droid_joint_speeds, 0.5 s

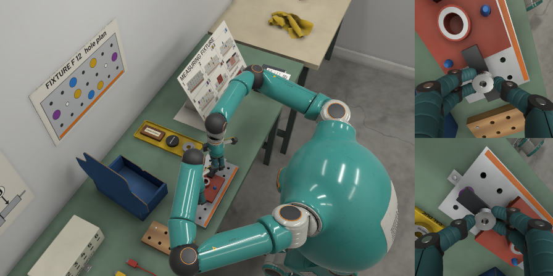R joints 121 35 -69 100 99 -95 -43, 423 44 81, 0 0 -100, -71 71 0, 21, tips 0 -19 145, 12 18 146, -12 19 146. L joints 103 77 -58 123 102 -97 44, 422 205 79, 0 1 -100, -88 47 0, 21, tips 0 20 145, 12 -18 146, -12 -18 146. Torso joints 388. Base. Camera 81 766 1272, 28 -54 -79, -89 -45 -1

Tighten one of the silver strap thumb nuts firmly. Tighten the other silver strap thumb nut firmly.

[0.11, 0.04, -0.12, 0.01, 0.09, 0.10, 2.00, 0.95, 0.000, 0.000, 0.000, 0.000, 0.000, 0.000, 0.000, 0.000, 0.000, -0.10, -0.04, 0.15, -0.01, -0.02, -0.09, -2.01, 0.95, 0.000, -0.005, -0.002, 0.000, 0.004, 0.000, 0.000, 0.004, 0.000, -0.003, 0.000, 0.000, 0.000]
